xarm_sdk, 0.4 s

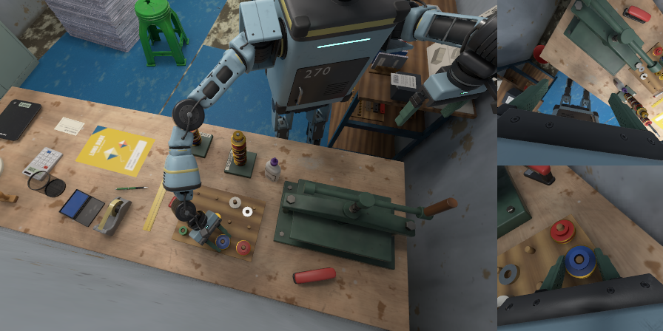R 543 -499 34, 53 48 -70, 67 -74 0, 51. L 427 61 496, 0 0 -100, 0 -100 0, 110. Base. Camera 694 -418 985, -42 7 -91, 20 98 -1
right.set_servo_cartesian([543.4, -499.3, 33.8, 179.9, -45.3, 42.4])
right.set_gripper_position(398)
left.set_servo_cartesian([426.8, 60.8, 496.1, -179.9, 0.1, 0.0])
left.set_gripper_position(850)
base.move(0.0, 0.0, 0.0)

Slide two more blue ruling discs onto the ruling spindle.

right.set_servo_cartesian([542.1, -499.8, 31.9, 179.9, -45.3, 42.4])
right.set_gripper_position(294)
left.set_servo_cartesian([426.8, 60.7, 496.0, -179.9, 0.1, 0.0])
